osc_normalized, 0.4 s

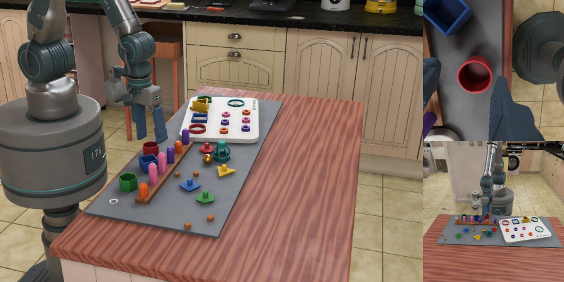R 372 -113 66, 0 0 -100, -93 37 0, 58. Base. Camera 858 -1307 669, -21 87 -44, 97 23 0

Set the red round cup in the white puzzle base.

[-0.001, 0.008, -0.154, 0.000, 0.000, 0.000, -0.29, 0.000, 0.000, 0.000]
